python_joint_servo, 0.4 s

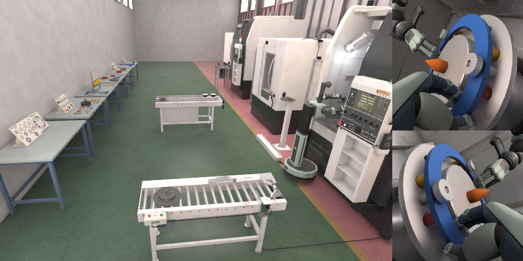R joints 110 12 43 37 4 -66 -97, 680 -95 1152, 22 9 -97, 0 100 9, 18, tips 13 26 104, 20 56 105, 5 58 104, -8 36 47. L joints 111 15 47 37 20 -67 -112, 677 138 1152, 22 -7 -97, -1 100 -8, 20, tips 13 -22 104, 20 -54 105, 6 -55 105, -8 -36 47. Torso joints 824. Base. Camera -2198 -3010 2307, 12 90 -41, 99 -13 1
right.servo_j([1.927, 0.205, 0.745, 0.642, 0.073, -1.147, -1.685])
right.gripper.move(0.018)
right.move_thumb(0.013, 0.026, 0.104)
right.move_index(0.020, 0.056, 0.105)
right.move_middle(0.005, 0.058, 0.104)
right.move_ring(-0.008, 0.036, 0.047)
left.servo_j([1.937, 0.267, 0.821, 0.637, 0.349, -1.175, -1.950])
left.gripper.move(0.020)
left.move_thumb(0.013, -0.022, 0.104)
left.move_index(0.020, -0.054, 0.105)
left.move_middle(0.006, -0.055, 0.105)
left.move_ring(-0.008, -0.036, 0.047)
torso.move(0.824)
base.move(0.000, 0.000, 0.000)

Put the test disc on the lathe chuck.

right.servo_j([1.950, 0.216, 0.741, 0.678, 0.079, -1.136, -1.682])
right.gripper.move(0.003)
right.move_thumb(0.016, 0.057, 0.088)
right.move_index(0.018, 0.040, 0.100)
right.move_middle(0.004, 0.044, 0.099)
left.servo_j([1.958, 0.279, 0.824, 0.673, 0.361, -1.160, -1.951])
left.gripper.move(0.004)
left.move_thumb(0.013, -0.049, 0.093)
left.move_index(0.018, -0.044, 0.102)
left.move_middle(0.005, -0.041, 0.099)
left.move_ring(-0.008, -0.035, 0.048)
torso.move(0.825)
base.move(0.014, -0.001, 0.000)
